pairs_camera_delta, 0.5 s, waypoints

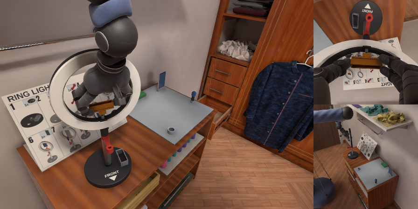R -165 -1 544, -35 48 81, -85 21 -49, 64, tips 0 -44 176, 15 39 178, -15 46 178. Base. Camera 617, 7 -83 -56

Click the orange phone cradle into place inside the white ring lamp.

position x=+2 y=+3 z=-3 rotation rx=-1.0 ry=-0.2 rz=-0.8 grip=-15 thumb thumb_x=+0 thumb_y=+17 thumb_z=-3 index index_x=+0 index_y=-8 index_z=-1 middle middle_x=+0 middle_y=-21 middle_z=-4
